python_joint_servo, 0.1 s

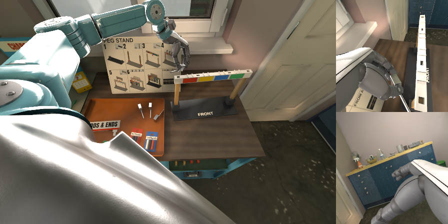R joints -53 13 28 109 40 23 62, 232 -493 101, 93 16 -34, 25 -93 25, 96, tips 15 -12 123, 21 106 124, 4 106 125. L joints 80 60 -73 84 99 -63 21, 536 301 243, -27 -40 -87, -96 16 23, 25, tips 15 -26 124, 21 -67 125, 4 -65 125. Torso joints 359. Base. Head 38 55. Camera 107 44 603, 45 35 -82, 62 -79 0
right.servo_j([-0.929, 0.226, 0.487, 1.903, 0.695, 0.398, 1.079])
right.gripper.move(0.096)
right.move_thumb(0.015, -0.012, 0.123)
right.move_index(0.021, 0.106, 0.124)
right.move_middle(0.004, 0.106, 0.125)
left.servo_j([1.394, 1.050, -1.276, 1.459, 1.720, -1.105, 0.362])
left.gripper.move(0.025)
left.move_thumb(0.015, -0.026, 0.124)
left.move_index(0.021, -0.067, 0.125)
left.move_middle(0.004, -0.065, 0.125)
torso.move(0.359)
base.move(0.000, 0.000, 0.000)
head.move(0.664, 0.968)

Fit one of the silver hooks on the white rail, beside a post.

left.servo_j([1.446, 1.056, -1.304, 1.581, 1.547, -1.085, 0.681])
left.gripper.move(0.010)
left.move_thumb(0.016, -0.040, 0.120)
left.move_index(0.020, -0.059, 0.123)
left.move_middle(0.004, -0.059, 0.123)
head.move(0.662, 0.967)
